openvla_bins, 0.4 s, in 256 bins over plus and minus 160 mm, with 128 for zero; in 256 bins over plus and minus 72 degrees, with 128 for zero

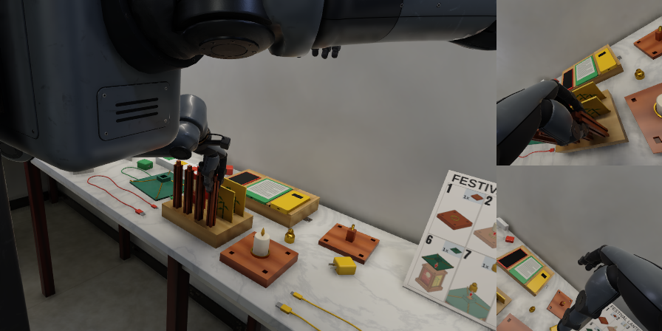R 137 -251 772, -10 93 36, 53 -26 81, 96, tips 17 -13 122, 29 106 123, 6 107 125, -18 107 121. L -91 49 888, -10 93 36, -37 30 -88, 8, tips 17 -32 123, 25 -62 125, 6 -51 124, -13 -40 66. Base. Camera 537, 10 -93 -36

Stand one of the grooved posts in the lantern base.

128 128 128 128 128 128 255 128 128 128 128 128 128 128 128 128 128 128 128 129 120 125 128 128 128 0 129 122 126 127 133 126 128 131 127 128 128 125 128 128 128
